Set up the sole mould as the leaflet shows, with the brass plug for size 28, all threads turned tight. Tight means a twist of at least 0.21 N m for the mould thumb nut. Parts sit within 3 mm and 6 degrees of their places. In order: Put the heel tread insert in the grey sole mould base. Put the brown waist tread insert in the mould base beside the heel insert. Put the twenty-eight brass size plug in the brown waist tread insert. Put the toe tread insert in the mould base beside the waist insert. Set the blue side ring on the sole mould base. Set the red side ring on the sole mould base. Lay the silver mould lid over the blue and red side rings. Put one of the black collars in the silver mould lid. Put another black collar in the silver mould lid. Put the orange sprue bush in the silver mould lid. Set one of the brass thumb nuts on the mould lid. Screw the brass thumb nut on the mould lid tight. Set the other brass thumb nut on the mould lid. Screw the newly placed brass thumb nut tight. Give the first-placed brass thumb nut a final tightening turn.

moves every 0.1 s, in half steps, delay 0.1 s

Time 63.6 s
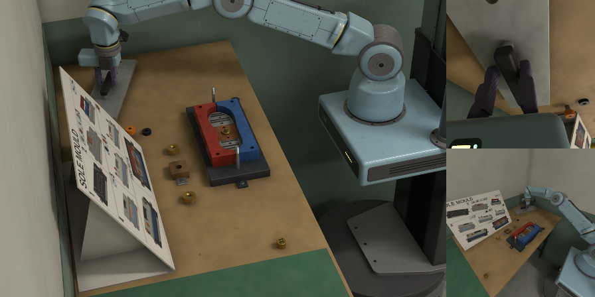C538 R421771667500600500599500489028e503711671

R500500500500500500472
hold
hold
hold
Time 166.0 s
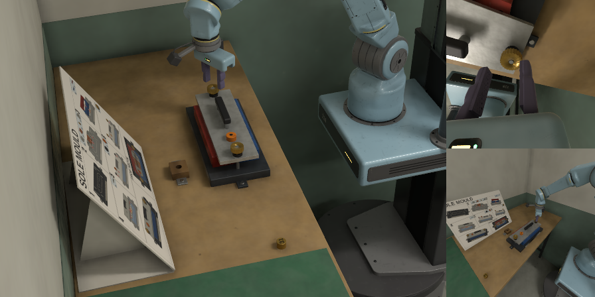C538 R487753638500600500427500568039e557660636

R519492427502416501500
R520498423500412500500
R520500425500412500500
R519500427502412501500
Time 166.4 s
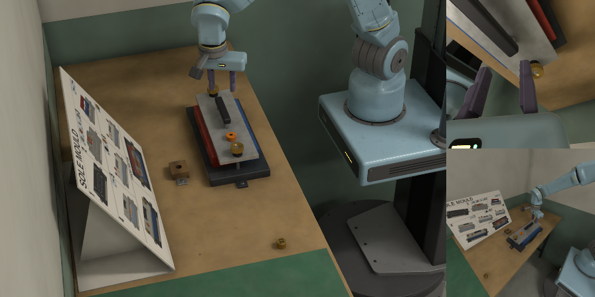C538 R491750623500600500401500513039e561658636

R518500424502412501500
R519500422500410500500
R520502425500410500500
R520500425500412500500
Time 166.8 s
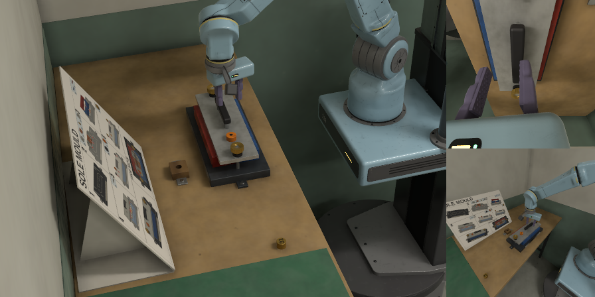C538 R495750606500600500415500448039e562659634

R520500423502410501500
R520500425502412501500
R519500427500414500500
R518502432500420500500
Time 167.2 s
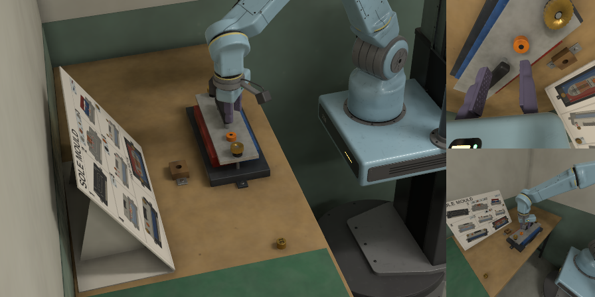C538 R500750590500600500467500406039e560661630

R516506440500428500500
R514510448500440500500
R510516461500454500500
R507520473500468500500
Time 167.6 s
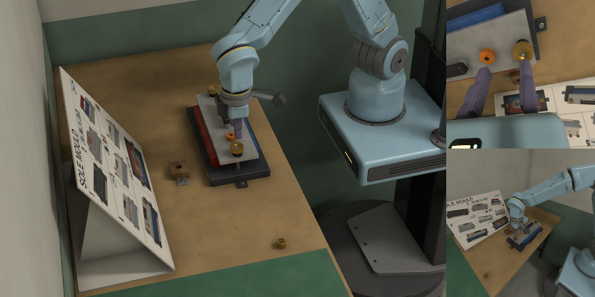C538 R503751576500600500521500402039e557663626

R504522486500484500500
R502526494500494500500
R501526498
R499520502
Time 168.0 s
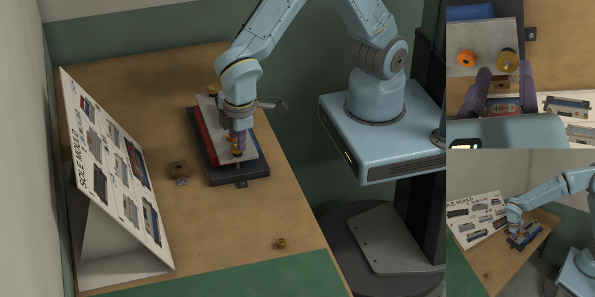C538 R504756573500600500537500407039e555666624

R499514504
R499508504
R497506503500500500461
R499502504
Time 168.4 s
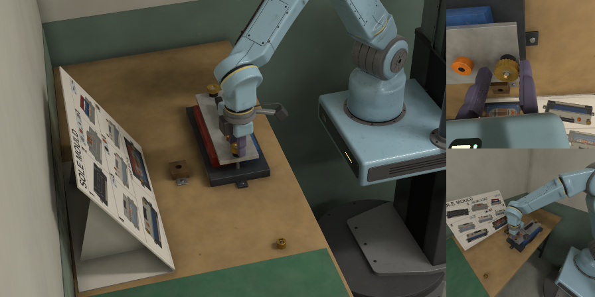C538 R504759573500600500536500407039e554666623

hold
hold
hold
hold
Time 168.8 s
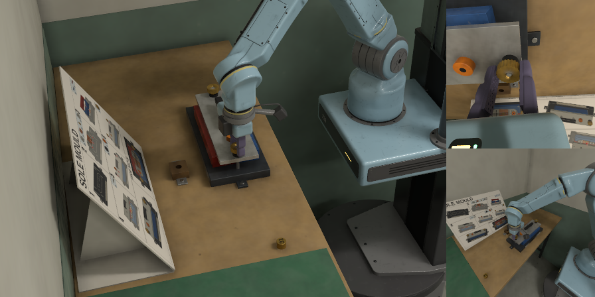C538 R504760574500600500537500407028e554666623

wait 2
R499498498500516500500
R497498497500534500500
R494498498498554499500
R492498498498570499500
